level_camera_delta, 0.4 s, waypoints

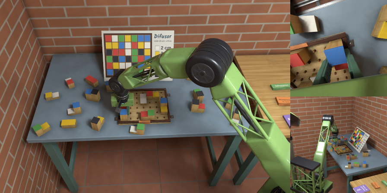R -106 1040 796, 0 100 -1, -100 0 -5, 34. Base. Camera 1074, 0 75 66, 100 -1 0

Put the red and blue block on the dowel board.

R500504500500500500466 B500500500
